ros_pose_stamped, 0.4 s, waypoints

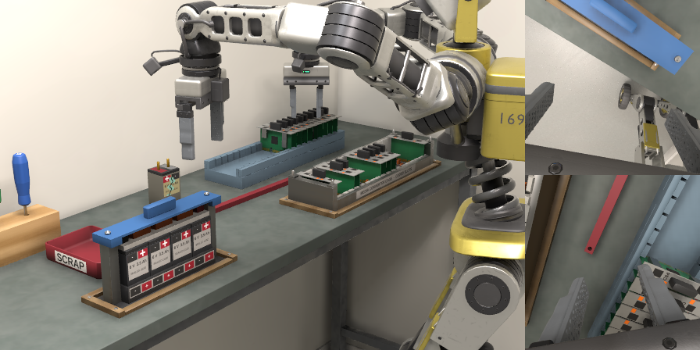R 450 -300 149, -1 1 -100, 95 30 0, 50. L 419 381 265, 0 0 -100, 0 -100 0, 110. Base. Camera -183 1695 687, 33 -89 -32, -94 -35 -1
right_pose: {position: {x: 0.4499, y: -0.3002, z: 0.1491}, orientation: {x: -0.592, y: -0.806, z: -0.002, w: 0.006}}
right_gripper: {position: 0.0498}
left_pose: {position: {x: 0.4187, y: 0.3813, z: 0.2647}, orientation: {x: -1.000, y: 0.000, z: 0.000, w: 0.000}}
left_gripper: {position: 0.1100}
base: {forward: 0.0000, left: 0.0000, turn_left: 0.000}

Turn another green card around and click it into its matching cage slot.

right_pose: {position: {x: 0.5072, y: -0.3147, z: 0.1498}, orientation: {x: -0.807, y: -0.591, z: 0.001, w: -0.002}}
left_pose: {position: {x: 0.4187, y: 0.3813, z: 0.2649}, orientation: {x: -1.000, y: 0.000, z: 0.000, w: 0.000}}
